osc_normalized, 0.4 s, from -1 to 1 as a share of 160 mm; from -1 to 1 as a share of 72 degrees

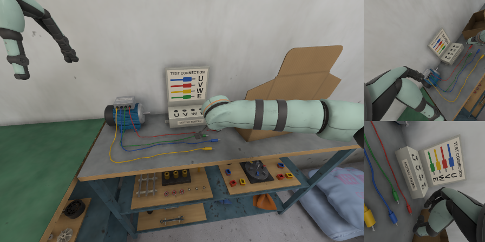R 643 -116 94, 25 -40 -88, 96 25 15, 12, tips 14 21 89, 15 55 90, 5 36 62. L 445 226 379, 0 0 -100, -100 0 0, 81, tips 13 10 103, 18 -89 104, 3 -90 105. Base. Camera 216 3 433, 80 3 -60, 3 -100 -1

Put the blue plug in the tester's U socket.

[0.032, -0.043, -0.360, 0.007, 0.104, -0.047, 0.56, -0.003, -0.029, 0.008, -0.008, 0.035, 0.017, 0.000, 0.003, 0.006, 0.000, 0.000, 0.000, 0.000, 0.000, 0.000, -1.00, 0.000, 0.000, 0.000, 0.000, 0.000, 0.000, 0.000, 0.000, 0.000, 0.000, 0.000, 0.000]
